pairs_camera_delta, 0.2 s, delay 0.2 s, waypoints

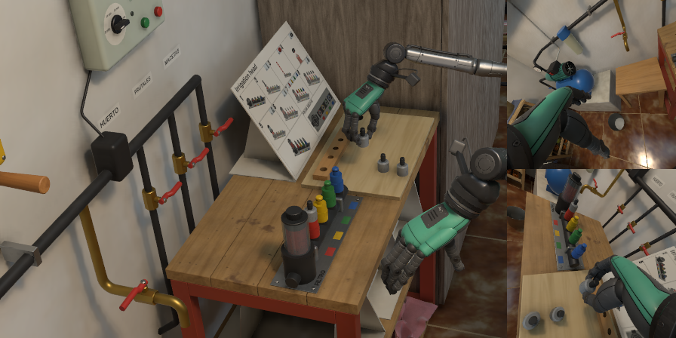R 275 -81 2077, 8 84 54, -88 32 -36, 19, tips 15 30 124, 24 66 125, 6 64 124, -9 41 58, -21 40 53. L 276 166 1345, 12 84 54, 98 -18 7, 96, tips 15 12 123, 21 -106 124, 4 -106 125, -13 -107 122, -28 -104 102. Base. Camera 1970, -11 -83 -54

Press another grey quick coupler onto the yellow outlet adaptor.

R: position x=-59 y=+40 z=-93 rotation rx=+0.3 ry=+9.7 rz=+6.1 grip=-15 thumb thumb_x=+2 thumb_y=+29 thumb_z=-11 index index_x=-2 index_y=-16 index_z=-6 middle middle_x=-1 middle_y=-13 middle_z=-6 ring ring_x=+0 ring_y=+0 ring_z=+0 little little_x=+0 little_y=+1 little_z=-2 | L: position x=+0 y=+0 z=+0 | base forward=+0 left=+0 turn_left=+0.0
